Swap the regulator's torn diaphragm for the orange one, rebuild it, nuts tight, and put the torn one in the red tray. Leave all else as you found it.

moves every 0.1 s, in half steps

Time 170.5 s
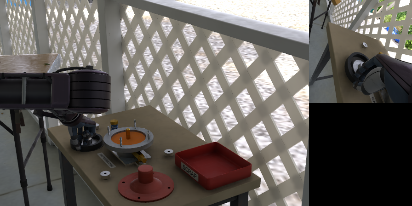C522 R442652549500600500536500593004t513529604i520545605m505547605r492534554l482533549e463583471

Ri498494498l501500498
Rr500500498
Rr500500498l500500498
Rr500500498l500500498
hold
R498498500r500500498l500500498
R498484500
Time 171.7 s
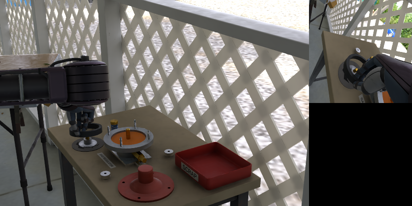C522 R442639549501600500540500592004t512530604i519545605m506547605r492534548l482534543e462578469

R511424494500532500500t502511497r499501499l500501499e495458495
R523426490500538500500
R538436483500538500500
R549448477500540500500
R560464471500540500500
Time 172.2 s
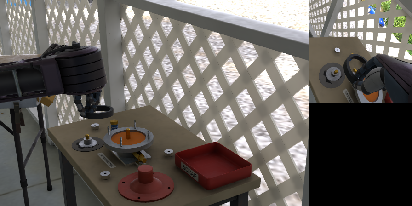C522 R450624545500600500566500575004t512530604i519545605m506547605r491535547l482535543e461570466

R565480468500540498500
R567498467500538498500
R566512470500538498500
R553528476500534500500
R536536483500526500500e500510498
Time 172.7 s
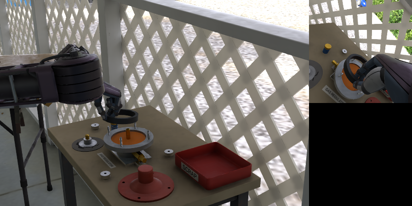C522 R465626538500600500586500551004t512530604i519545606m506547605r491535547l482535543e460572460

R517528491500516498500
hold
R498500500
hold
hold
R502504500
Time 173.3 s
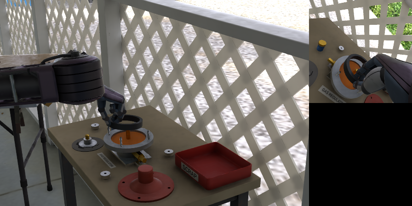C522 R467628537501600500588499547004t512530604i519545606m506547605r491535547l482535543e460573460

R504512497t502510497i499493497r500501500
R501524496
R500532498
R498532500
R498526502500500500500
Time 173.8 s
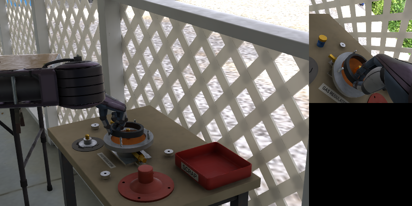C522 R468635537501600500588500547004t512530604i520545605m506547605r491536547l482535543e461575460

R498518500
R498512500
R498510500
R498508502
R503506504
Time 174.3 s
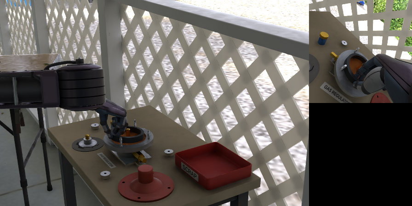C522 R468638537500600500588500547004t512530604i520545605m506547605r491536547l482535543e461577461

R507504505
R507504505
R503504504
R498506502
R498506500
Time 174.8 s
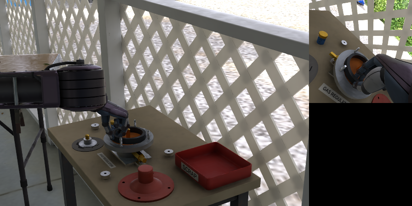C522 R469639537501600500588500547004t512529605i520545605m506547605r491536547l482535543e461577462

R498506500
R498506500
R496504501
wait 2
Rt501506498i499497499m499498499
Rt499500500i500499500m500499500
Rt500498500i500502500m500502500
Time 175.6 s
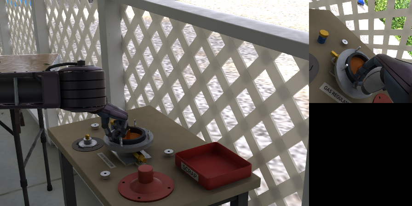C522 R469640537500600500588500547005t512528605i520545605m505547605r491536547l482535543e461578462

Rt500496500i500504500m501504500
Rt500492500i500512500m500510500r500500501l500500501
Rt500491500r500497503l500499504
Rr500498505
Rr500499503
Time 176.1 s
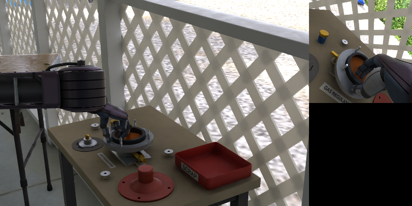C522 R469640537501600500588500547024t512520605i520557605m506556605r492534550l482534546e461578462

Rt501500500r500500502l501498503
Rr500500502l501499503
Rt500502500i500499500
Rr500500502
Rr500500502l500500501
Rt500501500m499501501
hold
R498496500t500495500i500506500m500506500r500500501
R498482500t500494500
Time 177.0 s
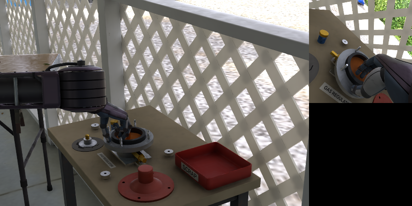C522 R469640537500600500588500547026t512520605i520558605m505559606r492534555l482532550e461578462

R496464503500498500500t500496500
R488454510500490500500
R477454520500480500500
R463464533500470500500e500478512
R452474548500462500500e503476526
